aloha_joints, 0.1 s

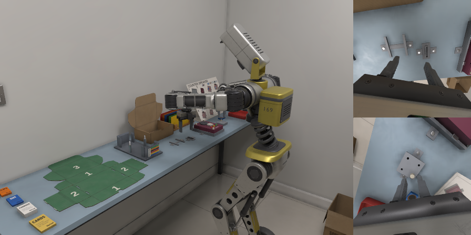R joints 76 63 -91 88 -96 77 -109, 459 -373 57, 0 0 -100, 70 71 0, 27. L joints 84 23 -97 92 -96 81 50, 448 62 82, 0 0 -100, -33 -94 0, 66. Torso joints 397. Base. Camera -586 1396 727, 61 -73 -32, -77 -64 0
[1.467, 0.403, -1.694, 1.602, -1.675, 1.412, 0.875, 0.60, 1.333, 1.096, -1.590, 1.537, -1.673, 1.339, -1.910, 0.24, 0.397, 0.000, 0.000, 0.000]

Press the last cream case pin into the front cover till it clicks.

[1.467, 0.403, -1.694, 1.601, -1.675, 1.412, 0.875, 0.60, 1.325, 1.094, -1.592, 1.537, -1.678, 1.329, -1.907, 0.24, 0.397, 0.000, 0.000, 0.000]
